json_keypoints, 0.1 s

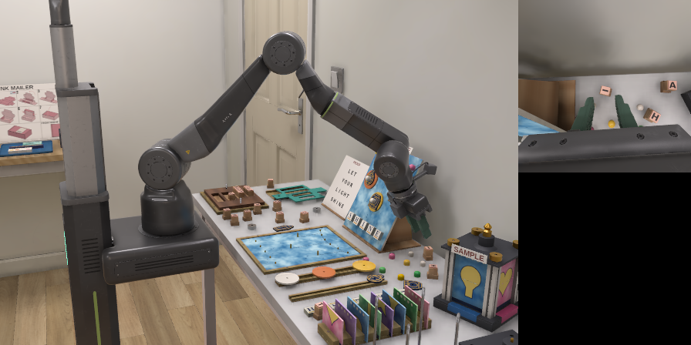R 656 -322 86, 48 3 -88, 4 -100 -1, 33. Base. Camera -217 -1478 653, 33 90 -28, 94 -35 -1
{"arm": {"points": [598.6, -324.7, 191.7, 654.9, -295.0, 86.6, 657.1, -348.0, 86.2]}, "base": [0.0, 0.0, 0.000]}

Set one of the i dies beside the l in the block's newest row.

{"arm": {"points": [619.8, -320.0, 168.9, 680.1, -294.5, 64.9, 679.1, -347.6, 64.9]}, "base": [0.1, 0.0, 0.000]}
